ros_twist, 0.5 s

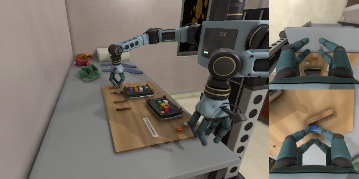R 537 -347 28, -4 -7 -100, 91 -42 0, 11, tips 19 -14 131, 19 13 131, -19 6 130, -19 -6 130. L 387 326 91, 0 0 -100, 100 -1 0, 24, tips 18 20 131, 19 -20 131, -19 -19 131, -19 20 131. Base. Camera 693 629 403, -25 -89 -39, -96 27 0

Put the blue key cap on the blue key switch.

right_twist: {linear: {x: -0.011, y: 0.022, z: 0.073}, angular: {x: -0.01, y: -0.01, z: -0.15}}
right_gripper: {position: 0.000}
right_thumb: {thumb_x: 0.000, thumb_y: 0.000, thumb_z: 0.000}
right_index: {index_x: 0.000, index_y: 0.000, index_z: 0.000}
right_middle: {middle_x: 0.000, middle_y: 0.000, middle_z: 0.000}
right_ring: {ring_x: 0.000, ring_y: 0.000, ring_z: 0.000}
left_twist: {linear: {x: 0.000, y: 0.000, z: 0.000}, angular: {x: 0.00, y: 0.00, z: 0.00}}
left_gripper: {position: 0.024}
left_thumb: {thumb_x: 0.000, thumb_y: 0.000, thumb_z: 0.000}
left_index: {index_x: 0.000, index_y: 0.000, index_z: 0.000}
left_middle: {middle_x: 0.000, middle_y: 0.000, middle_z: 0.000}
left_ring: {ring_x: 0.000, ring_y: 0.000, ring_z: 0.000}
cmd_vel: {linear: {x: 0.000, y: 0.000}, angular: {z: 0.000}}
